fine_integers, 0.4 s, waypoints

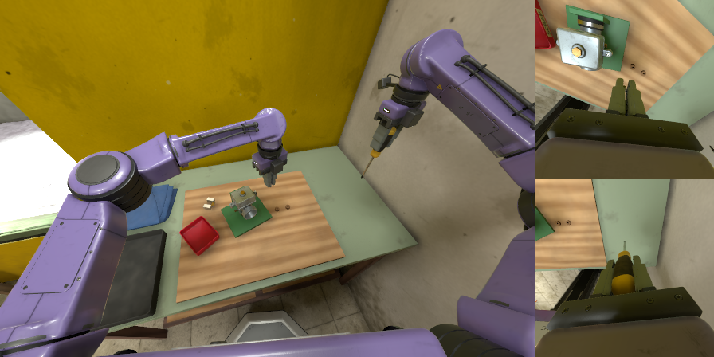R 528 -361 328, 0 0 -100, 31 -95 0, 30. L 523 -38 192, 0 0 -100, 49 -87 -1, 8. Base. Camera 129 -6 639, 67 -4 -74, -7 -100 0
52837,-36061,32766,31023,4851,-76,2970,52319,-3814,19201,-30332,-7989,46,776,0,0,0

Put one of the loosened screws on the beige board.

52826,-36012,32810,31024,4851,-78,0,52848,-5784,13918,-31327,2046,-42,0,-1,1,0
